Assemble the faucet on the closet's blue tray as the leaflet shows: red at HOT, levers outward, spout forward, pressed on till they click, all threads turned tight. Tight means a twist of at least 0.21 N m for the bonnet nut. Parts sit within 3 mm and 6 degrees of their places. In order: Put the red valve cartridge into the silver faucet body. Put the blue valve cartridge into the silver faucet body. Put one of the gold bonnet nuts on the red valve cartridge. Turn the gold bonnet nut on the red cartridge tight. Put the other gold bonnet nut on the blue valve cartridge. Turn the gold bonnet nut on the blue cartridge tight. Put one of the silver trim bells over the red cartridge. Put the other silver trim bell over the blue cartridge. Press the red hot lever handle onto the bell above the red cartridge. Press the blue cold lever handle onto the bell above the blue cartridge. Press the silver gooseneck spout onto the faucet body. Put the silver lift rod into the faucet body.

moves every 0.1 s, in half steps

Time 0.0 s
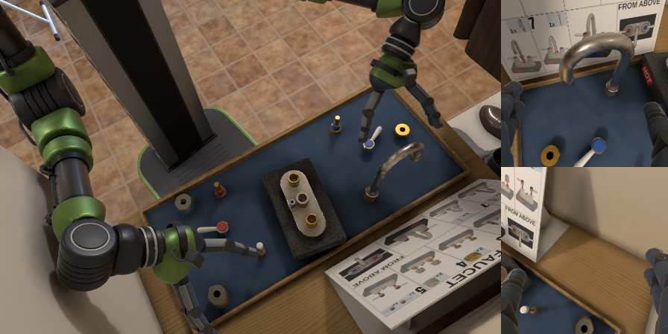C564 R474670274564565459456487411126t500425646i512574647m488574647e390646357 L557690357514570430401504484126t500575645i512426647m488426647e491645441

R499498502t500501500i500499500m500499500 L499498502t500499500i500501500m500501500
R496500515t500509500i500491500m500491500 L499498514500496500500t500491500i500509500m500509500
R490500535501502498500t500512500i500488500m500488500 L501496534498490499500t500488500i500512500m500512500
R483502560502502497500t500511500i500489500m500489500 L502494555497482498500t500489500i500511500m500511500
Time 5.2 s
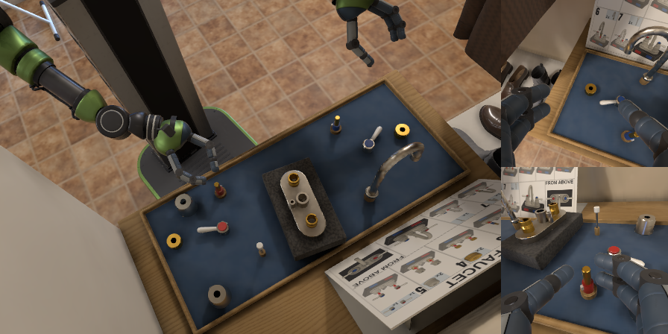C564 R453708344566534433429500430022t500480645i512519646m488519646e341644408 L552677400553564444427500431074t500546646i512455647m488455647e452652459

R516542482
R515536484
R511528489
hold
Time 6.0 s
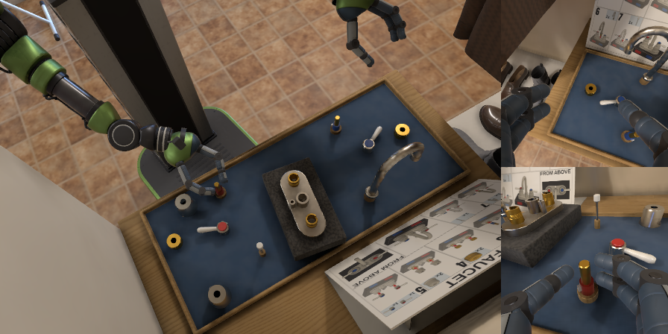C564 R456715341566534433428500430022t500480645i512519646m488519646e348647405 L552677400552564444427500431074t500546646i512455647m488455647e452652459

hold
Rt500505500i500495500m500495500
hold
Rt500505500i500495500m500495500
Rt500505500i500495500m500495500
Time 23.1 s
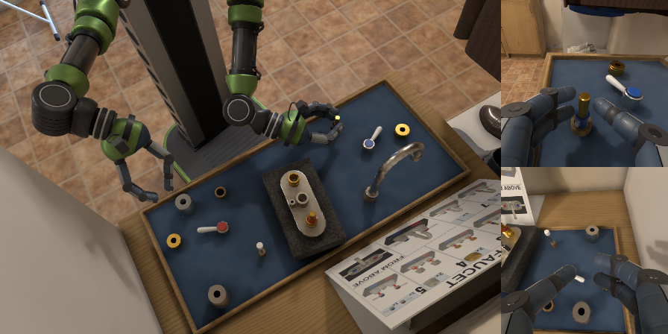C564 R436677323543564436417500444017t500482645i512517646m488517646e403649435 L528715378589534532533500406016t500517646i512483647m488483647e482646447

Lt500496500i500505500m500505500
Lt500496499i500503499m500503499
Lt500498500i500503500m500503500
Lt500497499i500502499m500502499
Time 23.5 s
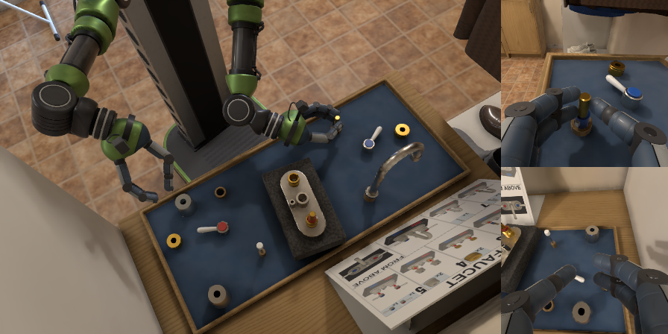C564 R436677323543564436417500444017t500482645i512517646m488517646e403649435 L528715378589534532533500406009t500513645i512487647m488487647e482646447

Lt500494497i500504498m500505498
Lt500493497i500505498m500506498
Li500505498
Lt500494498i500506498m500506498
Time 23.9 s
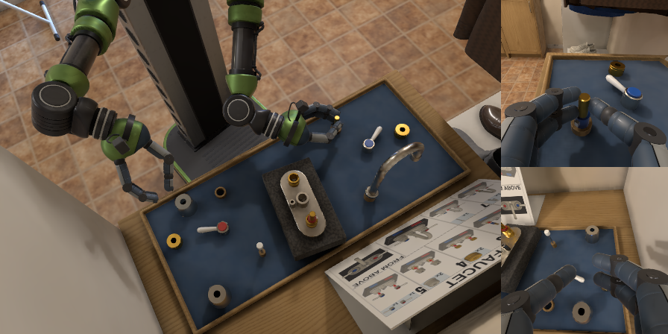C564 R436677323543564436417500444017t500482645i512517646m488517646e403649435 L528715378589534532533500406007t500512645i512488646m488487646e482646447

hold
L500494500
L500486503
L500476503
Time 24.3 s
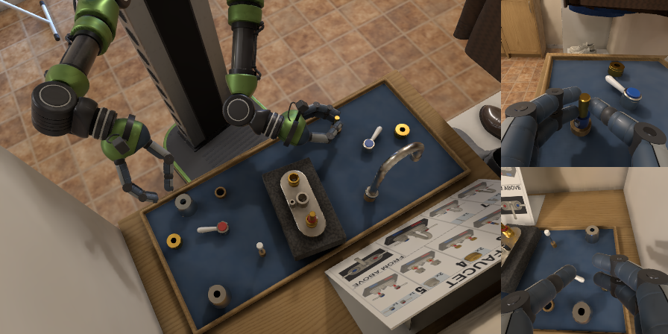C564 R436677323543564436417500444017t500482645i512517646m488517646e403649435 L528715378589534532533500406007t500512645i512488646m488488646e482646448

L500468503
L500462503
L500458503
L500464503
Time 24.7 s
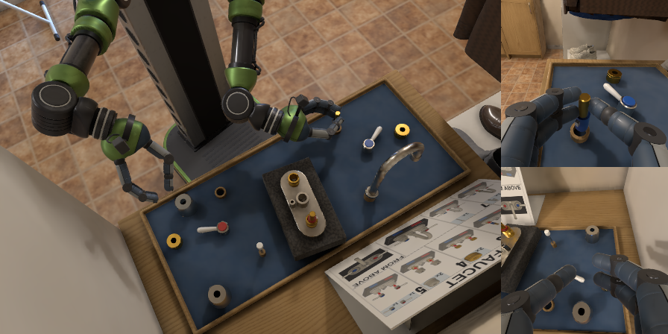C564 R436677323543564436417500444017t500482645i512517646m488517646e403649435 L528709378588534531533500406007t500512645i512488646m488488646e483648452

hold
hold
hold
hold
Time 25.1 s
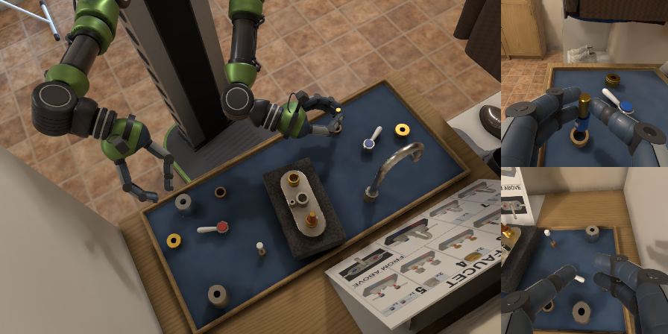C564 R436677323543564436417500444017t500482645i512517646m488517646e403649435 L528707378589534532533500406007t500512645i512488646m488488646e483648454

L494490485496518499500
L489482466493538499500
L485472445494564498500
L483466431498580493500
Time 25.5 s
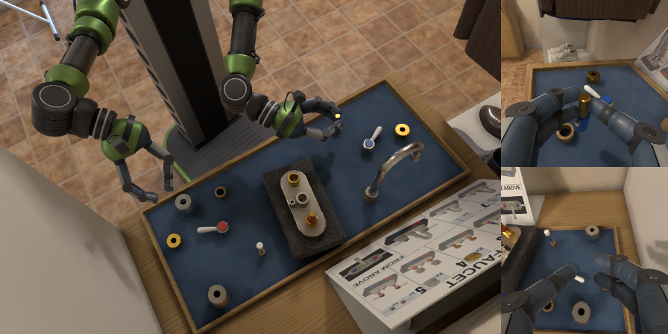C564 R436677323543564436417500444017t500482645i512517646m488517646e403649435 L527704372593534510512498401007t500512645i512488646m488488646e483650460

L484462424500592487500t500493497m500506497
L483460421502596484500
L481458421496598492500
L476456420492596504500m500506498
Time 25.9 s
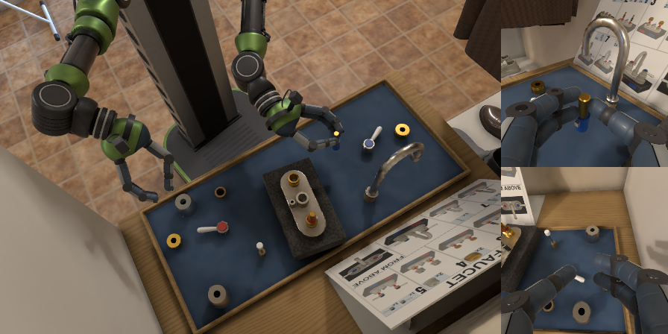C564 R436677323543564436417500444017t500482645i512517646m488517646e403649434 L524698357588529462461498408007t500512645i512488646m488488646e486652474

L473454425488596516500
L469454432488594519500
L468456444489596514500
L466462453495596503500
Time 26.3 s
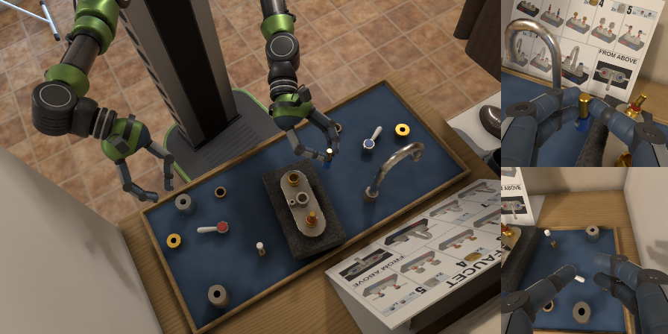C564 R436677323543564436417500444017t500482645i512517646m488517646e403649434 L518691345554532422421488440007t500512644i512488646m488488646e487652480

L467470464497594488500
L467478474497594475500
L466486481499592469500
L466490488500594467500
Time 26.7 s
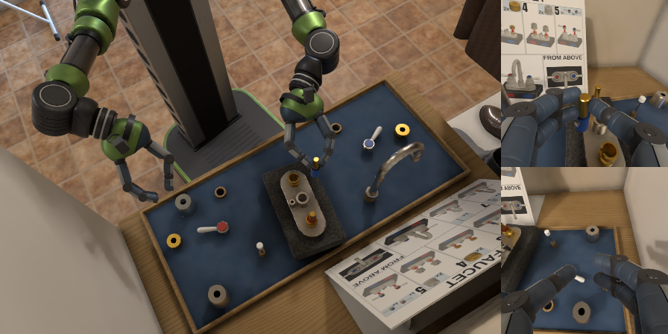C564 R436677323543564436417500444017t500482645i512517646m488517646e403649434 L512688339513527404401500487007t500512644i512488646m488488646e489652474

L465498496504594472500
L466504501508596481500
L468512505513592490500
L472516506518584499500
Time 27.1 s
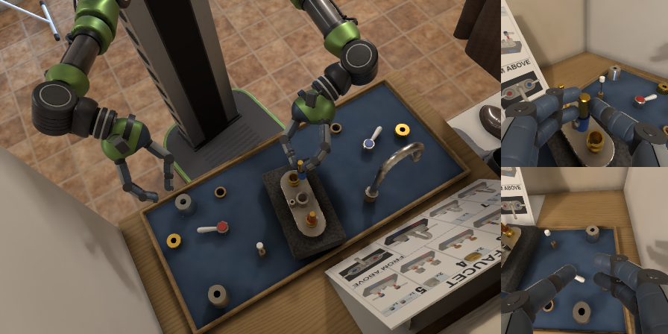C564 R436677323543564436417500444017t500482645i512517646m488517646e403649435 L505689339467531411408510538007t500512644i512488646m488488646e499649458

L479516507521564506500
L488510503518544509500
L493506502512524507500
Lt500495499
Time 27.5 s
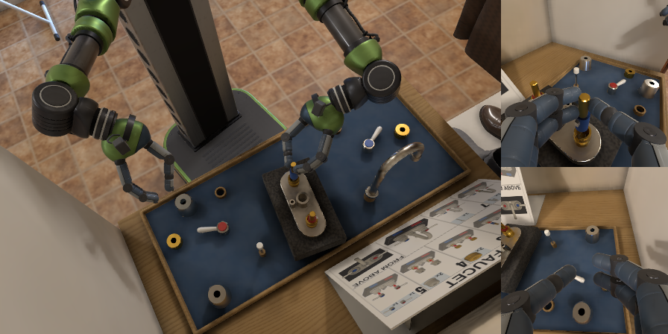C564 R437677323543564436417500444017t500482645i512517646m488517646e403649435 L502691340446537424419502559007t500512644i512488646m488488646e507642443

Lt500497499i500504498m500505498
hold
Li500504499
Lm500504499
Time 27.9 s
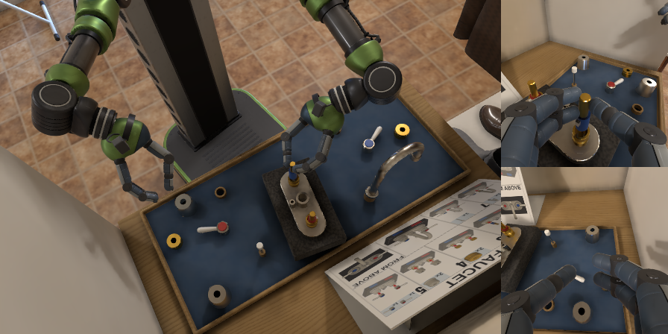C564 R436677323543564436417500444017t500482645i512517646m488517646e403649435 L502692340445537425420502560007t500513645i512488646m488488646e508641442

L500498503501502498500
L500500503503504500500
L500504503503506500500
L502510501
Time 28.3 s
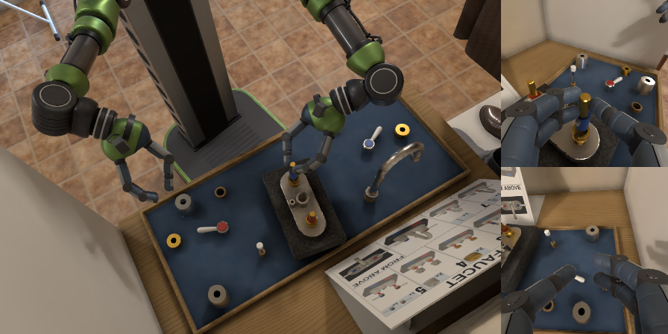C564 R436677323543564436417500444017t500482645i512517646m488517646e403649435 L502692340444538427421501561007t500513645i512488646m488488646e508641441

L500516503
L500520503
L500518503
hold
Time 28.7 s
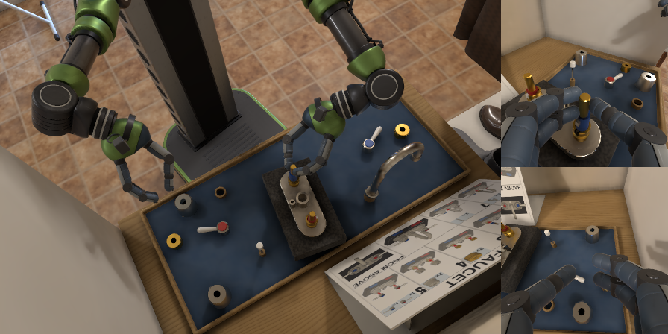C564 R436677323543564436417500444017t500482645i512517646m488517646e403649435 L502695340443538427422501562007t500513645i512488646m488488646e510639439

hold
hold
hold
L499506502
L499514502
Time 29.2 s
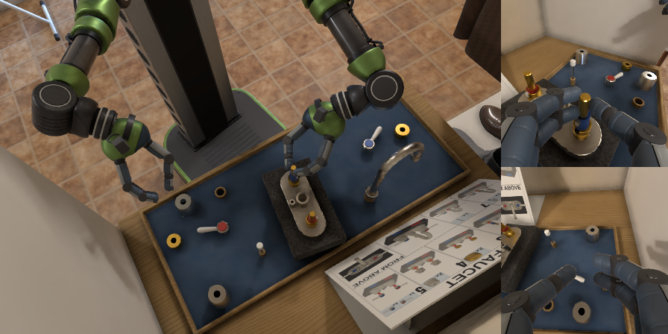C564 R436677323543564436417500444017t500482645i512517646m488517646e403649435 L503696340443538427422501562007t500513645i512488646m488488646e510639438

L499520502
L498522503
L499520504
L500518503
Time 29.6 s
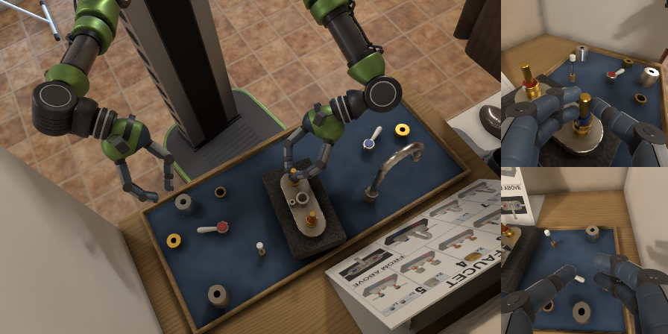C564 R436677323543564436417500444017t500482645i512517646m488517646e403649435 L502700340443538427422501562007t500513645i512488646m488488646e511637436

L500512503
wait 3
Lt500495498i500505498
Lt500494498m500505498
Lt500497499i500503499m500503499
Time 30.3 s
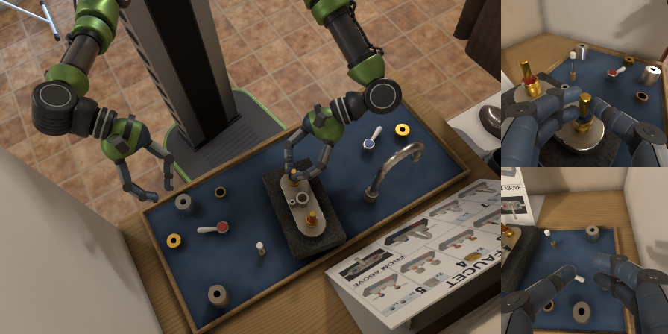C564 R436677323543564436417500444017t500482645i512517646m488517646e403649435 L503701340443538427422501562007t500513645i512488646m488488646e512636435

Lt500501500i500500501m500500501
Lt500502500i500498500m500498500
Lt500503500i500497500m500497500
Lt500503500i500496500m500496500
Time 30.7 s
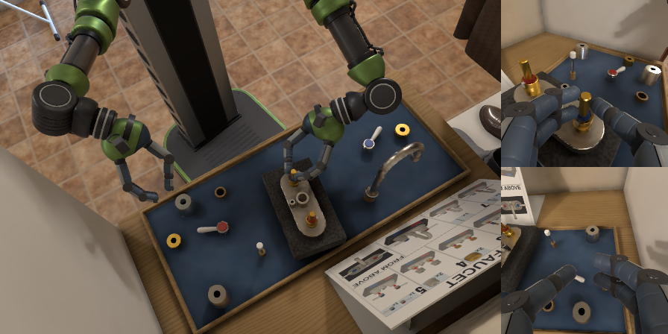C564 R436677323543564436417500444017t500482645i512517646m488517646e403649435 L503701340443538427422501562012t500515645i512486647m488486646e512636435

Li500497500m500497500
hold
Lt500501500i500499500m500499500
Li500499500
hold
L500494503
L502488507
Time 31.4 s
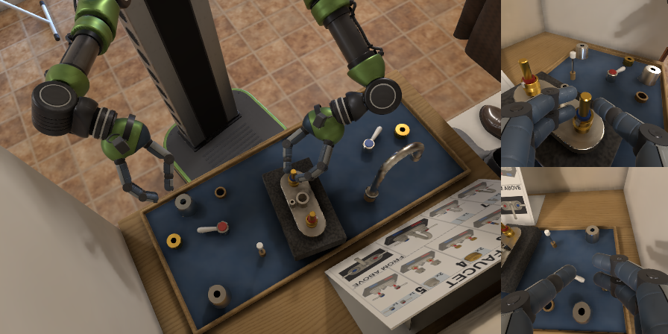C564 R436677323543564436417500444017t500482645i512517646m488517646e403649435 L503701340443538427422501562017t500518645i512483647m488484647e512636435

L506478512
L509468517
L512460520
L514456521
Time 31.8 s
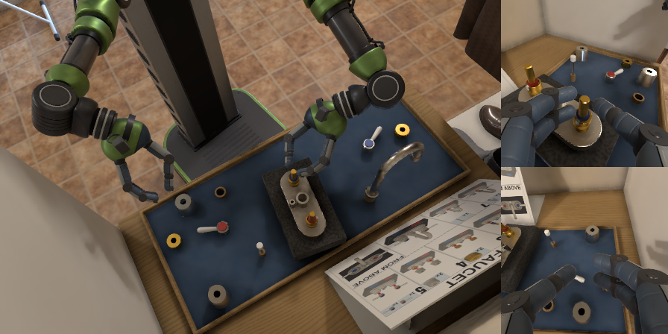C564 R436677323543564436417500444017t500482645i512517646m488517646e403649435 L504697342443538428422501562017t500518645i512483647m488484647e510639440

L511464519
hold
L502488507
L500496503
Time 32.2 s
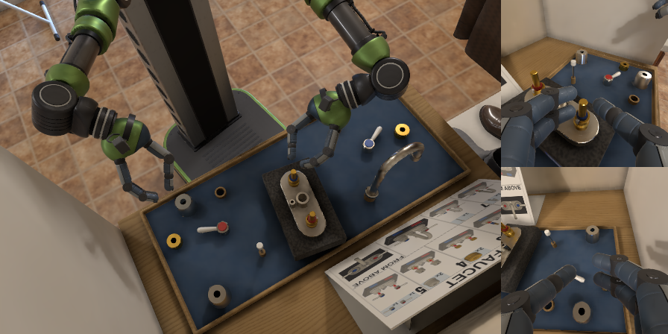C564 R436677323543564436417500444017t500482645i512517646m488517646e403649435 L505692344443538427422501562017t500518645i512483647m488484647e509641443

hold
hold
R500464500492500501500t500491500i500509500m500509500 L525500517501490496500
R502424497482500501500t500490500i500510500m500510500 L551502535503478492500
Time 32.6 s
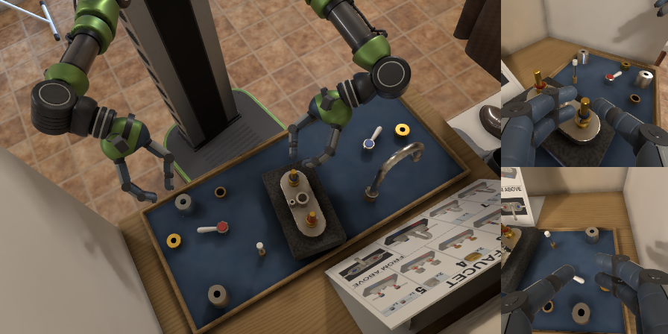C564 R437675323543563435417499444025t500478645i512520646m488520646e403649435 L507693345445539426420501560017t500518645i512483647m488484647e509642444

R507380488469498501500 L583504560509464489500
R510354480460496502500 L602504578514452488500
R512344469448492508500 L611502592520442490500
R514348460438488515500 L609498601525436491500
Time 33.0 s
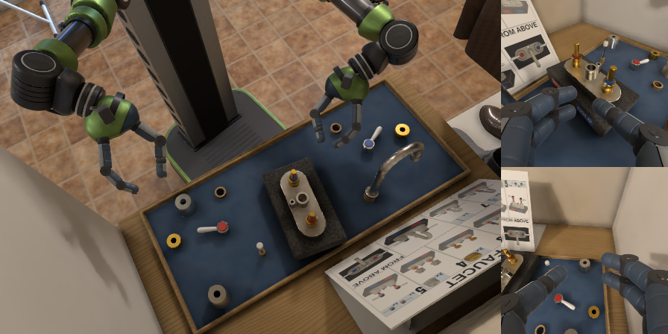C564 R438652318543548423419484444037t500473645i512526647m488526646e402649434 L524694357468549419407502538017t500518645i512483647m488484647e505648458

R512376459429482526500 L603488609527432495500
R508408461422476538500 L593480614524430499500
R505440468420474547500 L582468623522428502500
R503460474420472554500 L569456626519428502500
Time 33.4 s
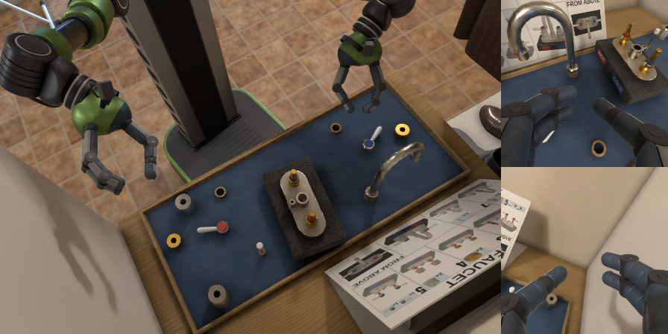C564 R440637312547522414433445450037t500472645i512527647m488526646e401651429 L540691375500560420400500500017t500518645i512483647m488484647e494652474

R500476480421472558500 L557442629515430504500
R498486480425470563500 L543432626509436502500
R498494483428470566500 L527434608504448501500
R496500482430468570500 L514442582500462500500
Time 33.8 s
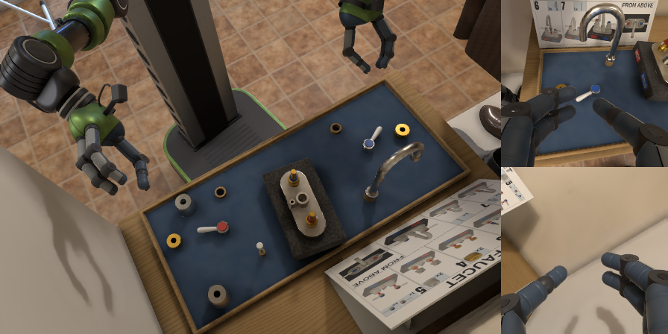C564 R440634308557504418466410473037t500472645i512527647m488526646e401651428 L548681395525565428406500466017t500518645i512483647m488484647e479652486

R497504485433468572500 L507462549498476499500
R496508486437466573500
R496512486441466575500 L501492508
R496514489444464578500
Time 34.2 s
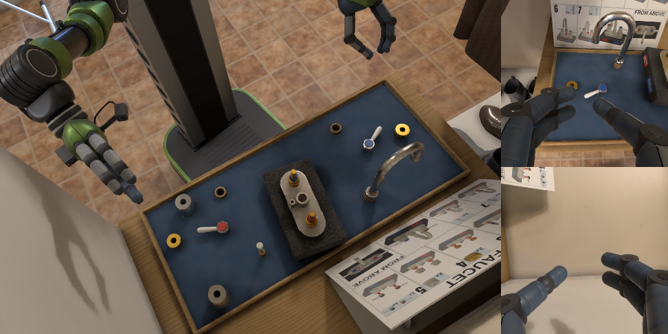C564 R440635306571502429508400505037t500472645i512527647m488526646e401651426 L549677399531564430409500459017t500518645i512483647m488484647e473651489

R495516491445464579500
R493518492450462580500
R493520492451462581500
R493522492456460582500
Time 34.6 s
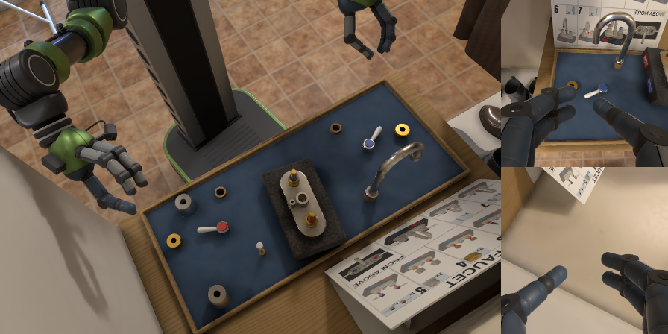C564 R439639305580518443545419538037t500472645i512527647m488526646e401652421 L549677399531564430409500459017t500518645i512483647m488484647e473651489

R494524495457460583500
R494526495460458583500
R495530496463456586500
R494534498466456585500
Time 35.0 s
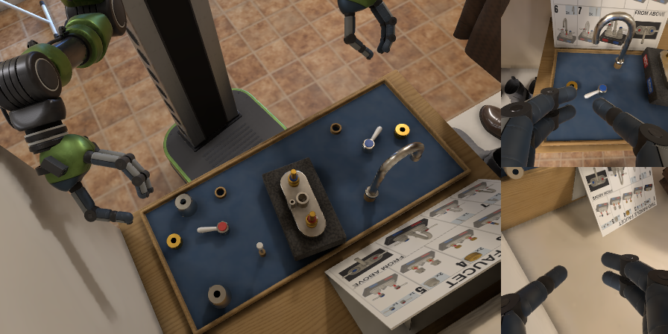C564 R439644304578545456562457566037t500472645i512527647m488526646e401652416 L549677399531564430409500459017t500518645i512483647m488484647e473651489

R494540498470454586500
R493544499473454586500
R494550501476452588500
R493558502479450588500
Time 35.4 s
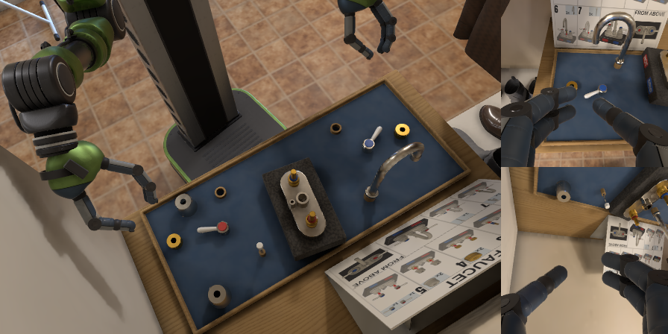C564 R438652303559573465553498585037t500472645i512527647m488526646e401652413 L549677399531564430409500459017t500518645i512483647m488484647e473651489

R493570505486448589500
R492582507493448586500
R490606510504450582500
R486630512513456574500
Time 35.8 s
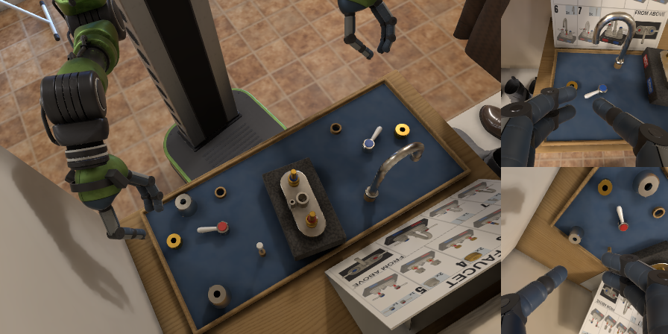C564 R436667304527593476522518596037t500472645i512527647m488526646e401652411 L549677399531564430409500459017t500518645i512483647m488484647e473651489

R483652515525468555500
R482664516534482537500
R482670519541494525500
R484668518544500519500
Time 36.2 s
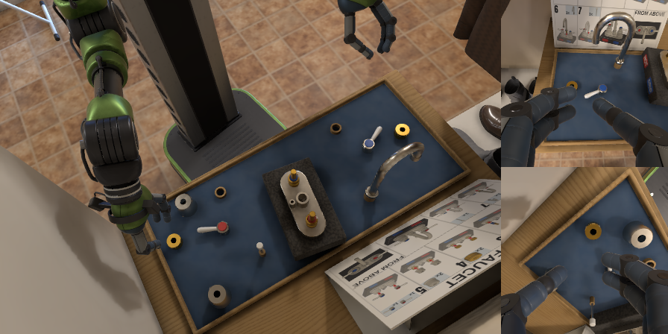C564 R433694307507600496508503600037t500472645i512527647m488526646e402652408 L549677399531564430409500459017t500518645i512483647m488484647e473651489

R489642514540502514500
R493610509531502509500
R496564505519500505500
R498530503
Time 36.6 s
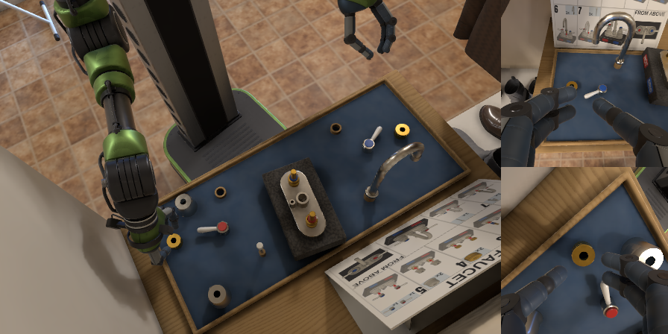C564 R431711309502599513509487599037t500472645i512527647m488526646e405652401 L549677399531564430409500459017t500518645i512483647m488484647e473651489

hold
hold
hold
hold
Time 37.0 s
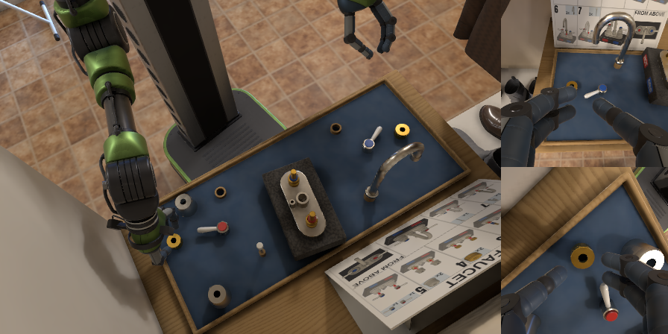C564 R431712309502599514509486599037t500472645i512527647m488526646e405652400 L549677399531564430409500459017t500518645i512483647m488484647e473651489

R500516503
R500532503
R502544504
R499544504
